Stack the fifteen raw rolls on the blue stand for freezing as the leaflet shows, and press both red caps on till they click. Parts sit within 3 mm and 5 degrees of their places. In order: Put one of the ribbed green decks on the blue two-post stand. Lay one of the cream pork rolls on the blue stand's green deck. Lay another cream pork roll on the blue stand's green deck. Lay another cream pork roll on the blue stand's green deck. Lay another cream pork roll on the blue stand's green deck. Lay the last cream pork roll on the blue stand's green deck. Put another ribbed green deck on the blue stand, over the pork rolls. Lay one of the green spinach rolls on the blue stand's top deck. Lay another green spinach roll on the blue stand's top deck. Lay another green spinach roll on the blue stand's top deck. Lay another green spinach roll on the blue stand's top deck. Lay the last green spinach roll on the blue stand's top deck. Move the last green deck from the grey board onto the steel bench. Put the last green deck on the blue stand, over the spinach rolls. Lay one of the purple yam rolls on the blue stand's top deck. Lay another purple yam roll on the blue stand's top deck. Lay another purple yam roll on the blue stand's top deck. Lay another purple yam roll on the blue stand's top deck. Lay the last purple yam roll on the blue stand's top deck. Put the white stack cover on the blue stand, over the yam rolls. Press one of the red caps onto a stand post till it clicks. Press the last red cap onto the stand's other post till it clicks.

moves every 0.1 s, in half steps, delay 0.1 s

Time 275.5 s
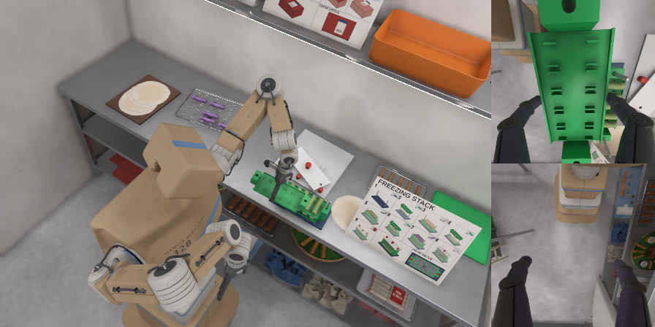C551 R515795366500600500553500585126t500426646i500574647e477709328 L561810469501600499547500588098t500559647i500444647e541717512

L473486579502488501500e392390447
L479484569501488498500e415422451
L478488573501488498500e429490514
L473494598501486498500e425544570
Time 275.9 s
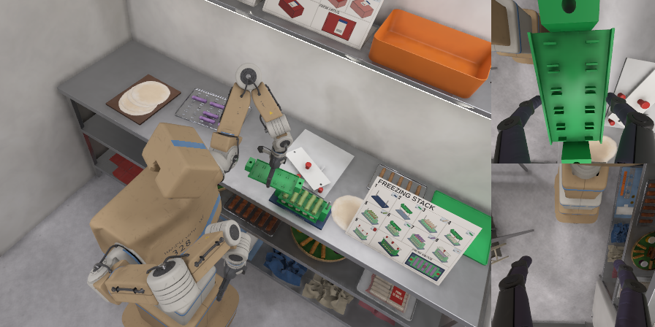C551 R515795365500600500553500585126t500426646i500574647e476709328 L556808485501600499539500592098t500559647i500444647e519703510

L465498623501482498500e413570586
L460498629501482498500e412578576
L458498628503482499500e422580559
L460500625503482499500e434558533
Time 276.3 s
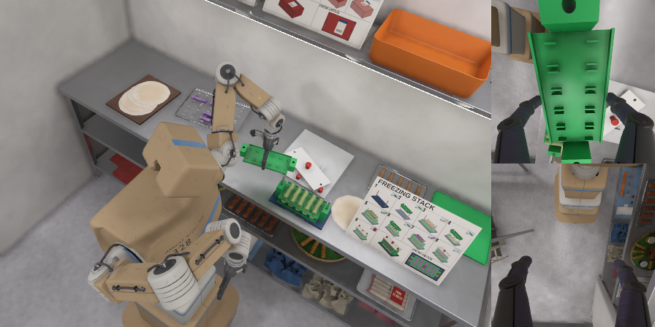C551 R515795366500600500553500585126t500426646i500574647e477709328 L549808511503600498527501596098t500559647i500444647e501715525

L462506621502482501500e455530511
L462522621504480500500
L465546612504480500500
L472574592503482499500
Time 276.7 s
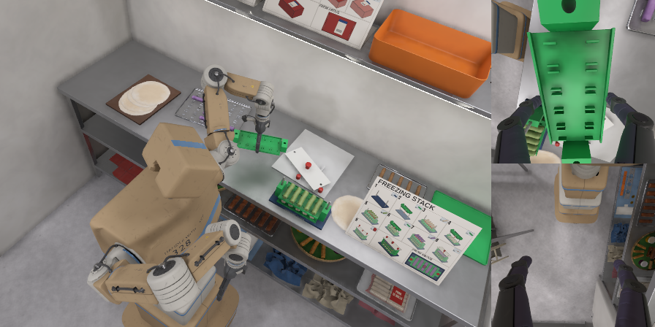C551 R515795366500600500553500585126t500426646i500574647e477709328 L542812536504600498514501599098t500559647i500444647e489725530

L478600573503484499500
L483610553505488499500e517556526
L487610539504492500500
L492590518
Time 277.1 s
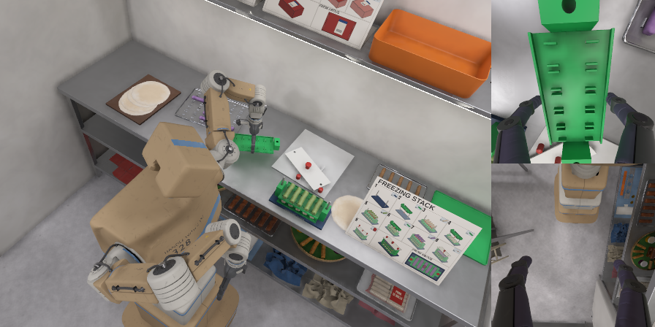C551 R515795366500600500553500585126t500426646i500574647e477709328 L538835551504600498504502600098t500559647i500444647e490736535

L498570503
L498546499
L498528499
L500516500501500498500
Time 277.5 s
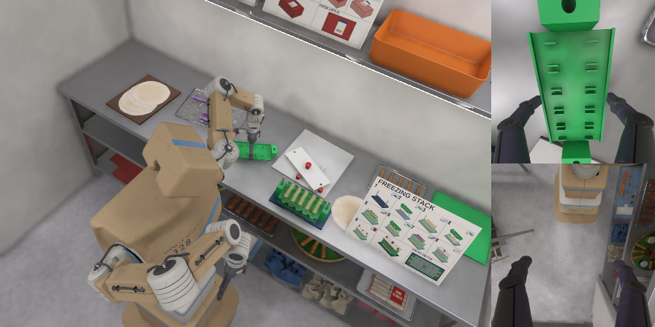C551 R515795366500600500553500585126t500426646i500574647e477709327 L537849552504600499503501600098t500559647i500444647e493744538

L498512499
L498504499
hold
hold
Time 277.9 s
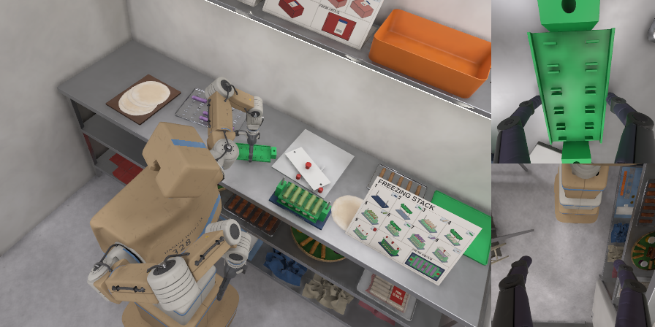C551 R515795366500600500553500585126t500426646i500574647e477709328 L537852552504600499503501600098t500559647i500444647e494747538

Lt500486501i500520500
Lt500494501i500509501
Lt500501500i500499500
Lt500503500i500497500
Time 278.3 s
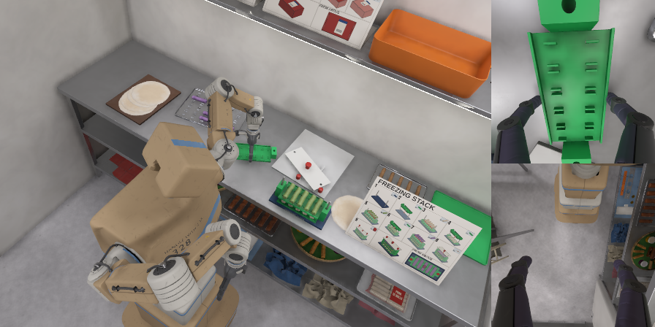C551 R515795366500600500553500585126t500426646i500574647e477709328 L537852552504600499503501600099t500559647i500443647e494747538

Lt500504500i500496500
Lt500505500i500494500
Lt500503500
hold
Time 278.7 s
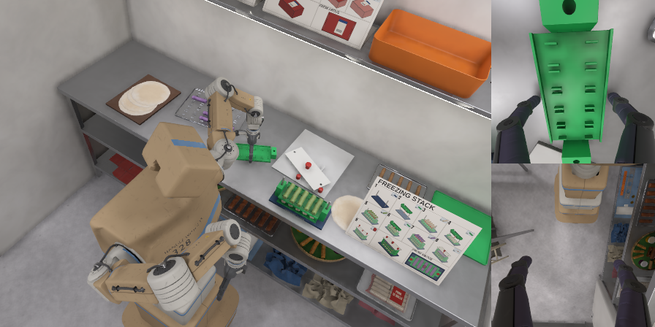C551 R515795366500600500553500585126t500426646i500574647e477709328 L537852552504600499503500600110t500565646i500438647e494746538

hold
L498484499
L497462498
L498432496500502500500
L502408492500504500500e487452486
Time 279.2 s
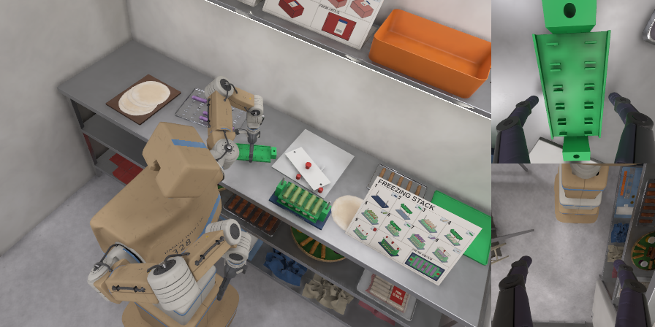C551 R515795366500600500553500585126t500426646i500574647e477709328 L537848552504600499503500600112t500565646i500436647e493744538

L514394476500510500500e492446482
L527396458499516502500e506446482
L539404441499518502500
L547408430499520502500
